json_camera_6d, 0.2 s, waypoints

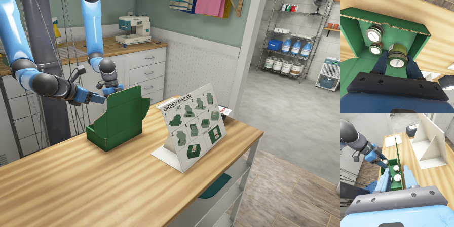R -289 -62 953, 50 14 86, 77 37 -51, 36. L -261 -18 1205, 19 94 27, 62 -33 71, 49. Base. Camera 711, 8 -87 -48
{"right": {"position": [-0.289, -0.062, 0.953], "rotation": [0.390, -0.918, -0.079, 0.774, 0.373, -0.512], "gripper": 0.036}, "left": {"position": [-0.261, -0.018, 1.205], "rotation": [-0.763, -0.028, 0.646, 0.617, -0.331, 0.714], "gripper": 0.049}, "base": [0.000, 0.000, 0.000]}

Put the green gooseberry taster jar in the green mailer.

{"right": {"position": [-0.289, -0.061, 0.953], "rotation": [0.390, -0.918, -0.080, 0.774, 0.373, -0.512], "gripper": 0.036}, "left": {"position": [-0.263, -0.010, 1.209], "rotation": [-0.762, -0.028, 0.647, 0.617, -0.332, 0.713], "gripper": 0.037}, "base": [0.000, 0.000, 0.000]}
